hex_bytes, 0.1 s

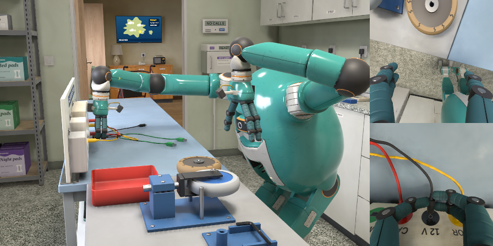R -322 349 1412, -9 100 -3, 34 0 -94, 5, tips 0 -12 128, 12 10 129, -12 10 130. L 160 256 1118, 0 100 0, -42 0 91, 126, tips 0 75 145, 12 -74 147, -12 -74 147. Base. Camera 1260, 0 20 98, 100 1 0

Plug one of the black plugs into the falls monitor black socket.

7E2800802800800800FFF800800800800800800800800800800800800800800800000800800800800800800800800800800800800
